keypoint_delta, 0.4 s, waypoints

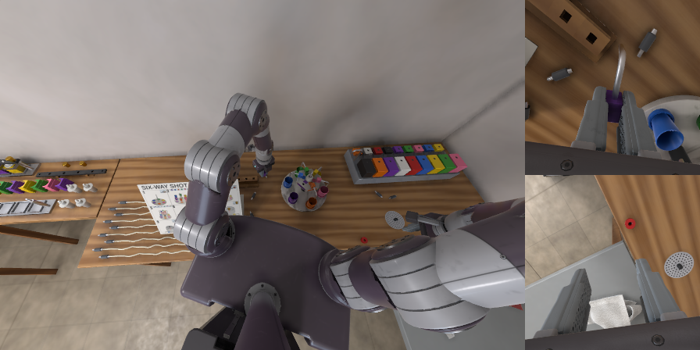R 478 594 97, 0 100 0, 21 0 98, 48. L 5 784 453, 0 100 1, 83 0 55, 16. Base. Camera 922, 0 87 49, 100 0 0

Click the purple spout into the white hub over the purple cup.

R500500500 L567475475480500498524500501 B500500500
